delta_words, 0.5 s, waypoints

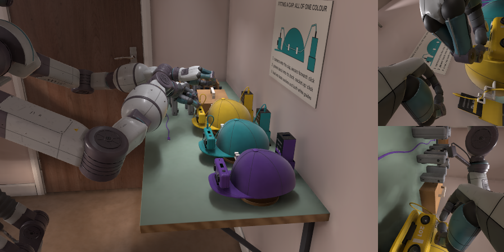R 48 451 1327, 85 51 14, -10 -11 99, 0, tips 24 44 134, 27 70 136, 9 56 79. L 118 389 1435, 92 37 15, -36 62 70, 0, tips 24 -50 133, 29 -66 135, 9 -55 85. Base. Camera 573, 0 39 92, 100 0 0

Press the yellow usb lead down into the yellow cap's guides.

R down 8 tipaway 0 open 1t501505497i501496498m500500500 L right 0t500498500i500502500m500500500 B500500500
